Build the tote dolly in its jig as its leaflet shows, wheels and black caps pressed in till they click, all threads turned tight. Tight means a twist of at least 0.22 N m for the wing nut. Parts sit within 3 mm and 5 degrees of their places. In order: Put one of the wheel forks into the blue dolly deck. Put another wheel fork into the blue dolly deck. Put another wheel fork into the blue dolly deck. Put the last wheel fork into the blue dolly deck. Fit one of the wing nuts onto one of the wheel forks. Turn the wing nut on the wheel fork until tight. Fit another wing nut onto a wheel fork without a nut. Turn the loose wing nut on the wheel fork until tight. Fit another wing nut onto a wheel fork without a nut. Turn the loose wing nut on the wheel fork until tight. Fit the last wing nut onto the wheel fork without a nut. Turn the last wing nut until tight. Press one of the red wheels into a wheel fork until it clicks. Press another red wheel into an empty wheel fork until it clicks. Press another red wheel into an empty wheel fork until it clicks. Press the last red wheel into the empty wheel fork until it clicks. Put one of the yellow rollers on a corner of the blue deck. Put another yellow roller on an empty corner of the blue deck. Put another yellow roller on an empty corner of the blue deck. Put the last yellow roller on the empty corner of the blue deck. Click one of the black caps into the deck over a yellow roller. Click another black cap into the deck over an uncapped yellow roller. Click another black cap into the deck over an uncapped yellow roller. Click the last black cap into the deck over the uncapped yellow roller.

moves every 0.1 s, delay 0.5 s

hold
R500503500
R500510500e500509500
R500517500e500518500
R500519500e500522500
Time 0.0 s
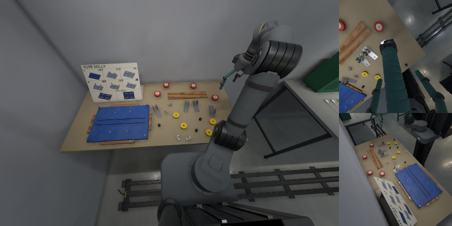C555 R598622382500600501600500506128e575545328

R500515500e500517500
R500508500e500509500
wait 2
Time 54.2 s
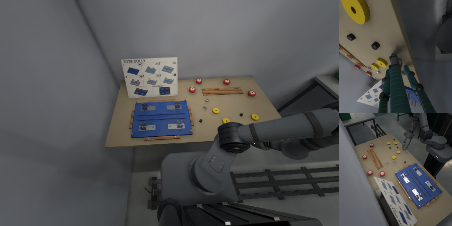C555 R613675332475581554534559427053e616558293

R500502500483500493500e473493527
R501502499483499492500
R502502500484500492500
R501502501487500494500
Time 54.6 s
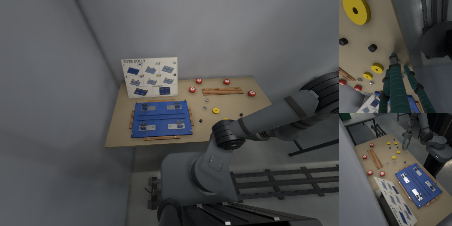C555 R613675332486594532539535415053e602551306

R501501500492500496500
hold
hold
hold
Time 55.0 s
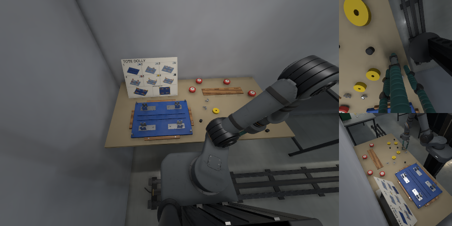C555 R613676332497600508542509410053e593549317

R500501500
R499504500499500500500
R498506499
R499504499499500500500
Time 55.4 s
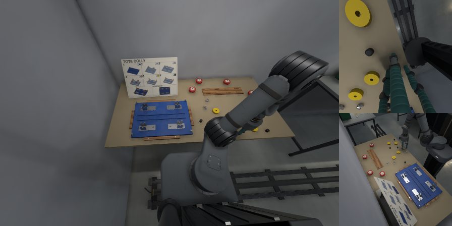C555 R613676332500600501542501409053e591549320

hold
hold
R499500500500500500460
R500500500500500500460
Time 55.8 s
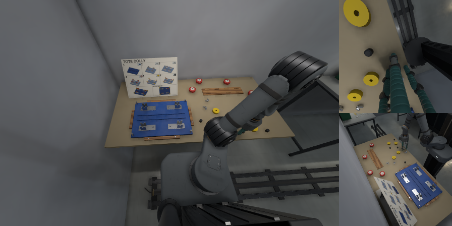C555 R613678332500600500542500409053e591550321

R500500500500500500460
R500500500500500500460
R500500500500500500460
R500500500500500500466
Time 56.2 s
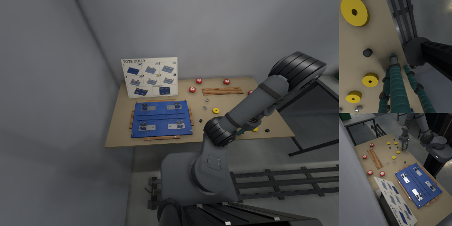C555 R612678332500600500542499409052e591550322

hold
hold
hold
hold
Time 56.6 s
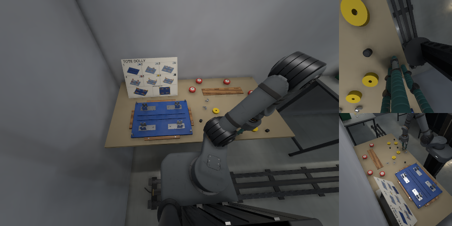C555 R613678332500600500542499409025e591550322

hold
hold
R499487501
R497473502500499500500
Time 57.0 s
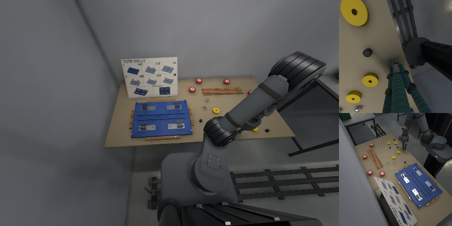C555 R613678332500600500542499409017e591550322

R484467505500494501500
R470469510500489501500
R459479515499485500500e453489500
R453489517499483500500e454495506
R450495518499482501500e456498508
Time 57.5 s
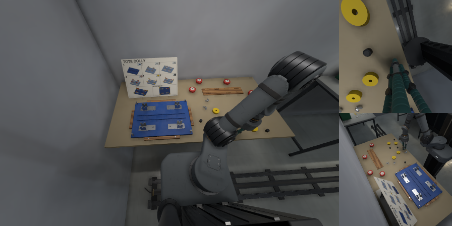C555 R612674332500600500542500409017e586547319

R450498518500482501500e458499507
R450500518500482501500e460500507
R450500518500482501500e461501505
R450500518500482500500e462502503
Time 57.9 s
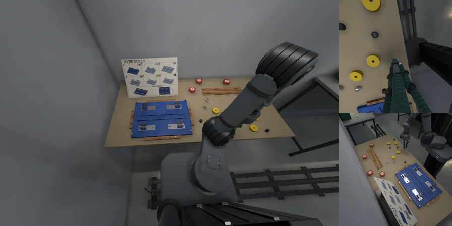C555 R599663337501600500558500418017e567541318

R450500517500482500500e464502502
R451500518500482501500
R451500518500482501500
R451500518500481501500
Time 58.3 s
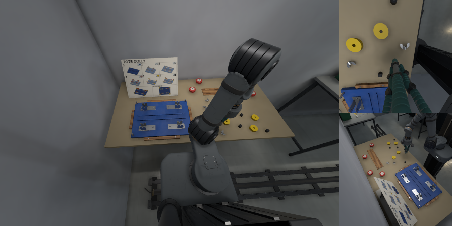C555 R577662345500600500578500437017e549542321

R450500518501481501500
R450500518501482501500
R451500518501482501500
R451500519501482501500
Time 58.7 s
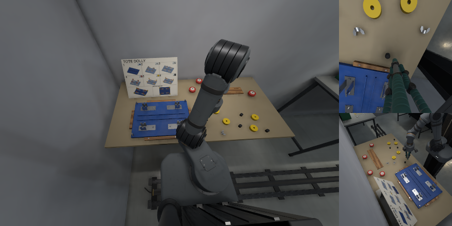C555 R555662353500600499592499461017e535542323

R450500519500482501500
R450500519500482501500
R451500519501482501500
R451500518501482502500
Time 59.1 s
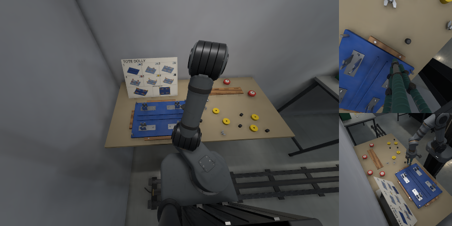C555 R533662361501600499599499488017e523543325

R451500518501482502500
R451500519500482501500
R450500519500482501500
R451501519501482501500
